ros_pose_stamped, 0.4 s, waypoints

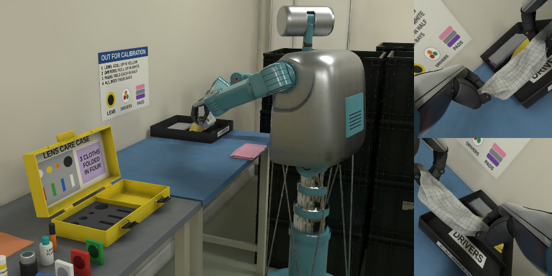R 661 -198 939, 2 8 -100, 92 40 5, 0, tips 17 41 123, 22 57 125, 5 56 124. L 607 -23 939, 6 -5 -100, -97 -23 -5, 1, tips 17 -41 123, 21 -58 125, 4 -56 124. Base. Camera -792 1734 1462, 59 -76 -26, -79 -61 1
right_pose: {position: {x: 0.6610, y: -0.1977, z: 0.9392}, orientation: {x: -0.548, y: -0.835, z: -0.039, w: 0.014}}
right_gripper: {position: 0.0005}
right_thumb: {thumb_x: 0.0171, thumb_y: 0.0410, thumb_z: 0.1225}
right_index: {index_x: 0.0217, index_y: 0.0575, index_z: 0.1251}
right_middle: {middle_x: 0.0048, middle_y: 0.0555, middle_z: 0.1244}
left_pose: {position: {x: 0.6074, y: -0.0232, z: 0.9390}, orientation: {x: 0.782, y: -0.622, z: 0.041, w: 0.001}}
left_gripper: {position: 0.0010}
left_thumb: {thumb_x: 0.0173, thumb_y: -0.0412, thumb_z: 0.1226}
left_index: {index_x: 0.0213, index_y: -0.0583, index_z: 0.1253}
left_middle: {middle_x: 0.0039, middle_y: -0.0562, middle_z: 0.1240}
base: {forward: 0.0000, left: 0.0000, turn_left: 0.000}

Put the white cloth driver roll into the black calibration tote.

right_pose: {position: {x: 0.6614, y: -0.1980, z: 0.9392}, orientation: {x: -0.548, y: -0.835, z: -0.039, w: 0.014}}
right_gripper: {position: 0.0000}
right_thumb: {thumb_x: 0.0183, thumb_y: 0.0633, thumb_z: 0.1121}
right_index: {index_x: 0.0198, index_y: 0.0396, index_z: 0.1173}
right_middle: {middle_x: 0.0047, middle_y: 0.0483, middle_z: 0.1208}
left_pose: {position: {x: 0.6078, y: -0.0232, z: 0.9390}, orientation: {x: 0.782, y: -0.622, z: 0.041, w: 0.002}}
left_gripper: {position: 0.0000}
left_thumb: {thumb_x: 0.0187, thumb_y: -0.0635, thumb_z: 0.1122}
left_index: {index_x: 0.0202, index_y: -0.0399, index_z: 0.1177}
left_middle: {middle_x: 0.0043, middle_y: -0.0494, middle_z: 0.1208}
base: {forward: 0.0039, left: -0.0054, turn_left: -0.007}
